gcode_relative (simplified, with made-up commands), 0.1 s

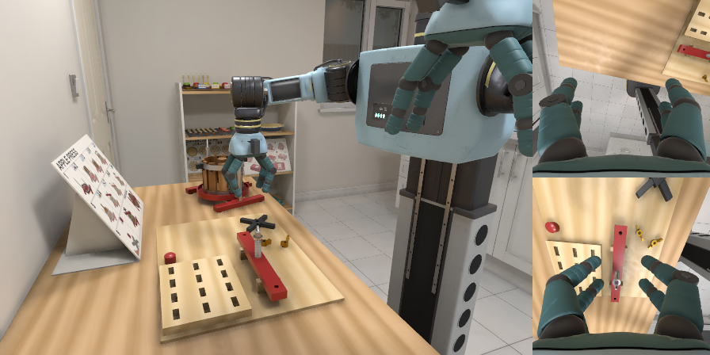R 398 -186 969, -1 -1 -100, -99 11 1, 52, tips 19 -34 131, 19 34 131, -19 34 131, -19 -34 131. L 410 292 1167, 0 0 -100, 0 -100 0, 112, tips 19 66 131, 19 -66 131, -19 -66 131, -19 66 131. Base. Camera 744 470 1212, -49 -82 -28, -86 51 0

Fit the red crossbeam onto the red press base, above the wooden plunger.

T1 G91 G1 X1.2 Y6.2 Z-9.1 A0.0 B0.1 C-0.7 S51.8
